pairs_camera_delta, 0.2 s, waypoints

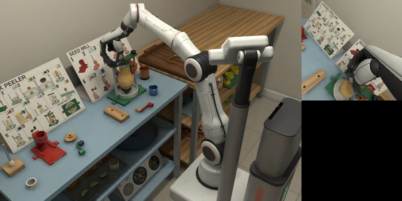R -191 -195 1522, 1 82 58, -93 -20 30, 18, tips 22 47 176, 33 86 178, 8 86 177, -14 57 90, -30 56 81. Base. Camera 985, -4 -80 -59

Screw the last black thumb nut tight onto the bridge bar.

rotation rx=+0.8 ry=+17.6 rz=+12.8 grip=-15 thumb thumb_x=+4 thumb_y=+40 thumb_z=-17 index index_x=-3 index_y=-18 index_z=-7 middle middle_x=-1 middle_y=-17 middle_z=-8 ring ring_x=+0 ring_y=+1 ring_z=-8 little little_x=+0 little_y=+2 little_z=-7 | base forward=+0 left=+0 turn_left=+0.0
